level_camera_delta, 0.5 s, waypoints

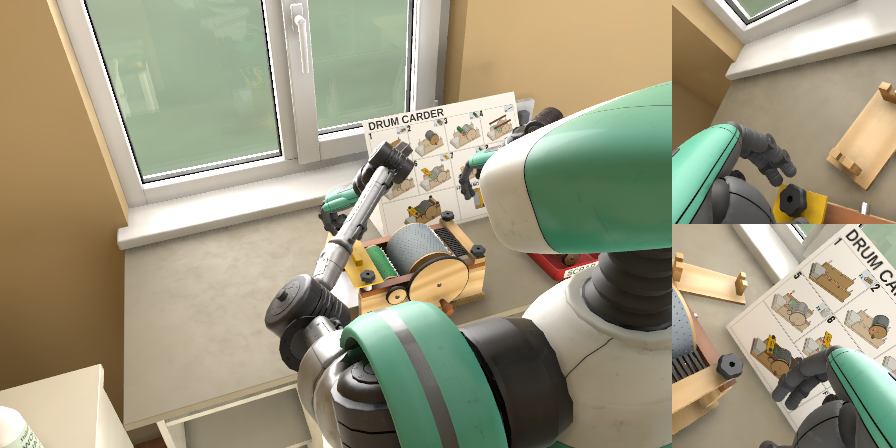R 284 642 949, 0 100 -1, -70 1 72, 36, tips 15 22 125, 24 72 125, 6 73 125, -10 40 66, -21 39 60. L -11 654 862, -1 100 -1, 87 0 -50, 37, tips 16 -21 124, 24 -72 126, 6 -72 125, -10 -40 66, -22 -39 59. Base. Camera 1655, -3 59 80, 100 5 0

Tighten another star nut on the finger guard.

R500500499500500500501t500500500i500500500m501500500r500500500l500500500 L500509500500500500501t500500500i500500500m500500500r500501499l500500499 B500500500
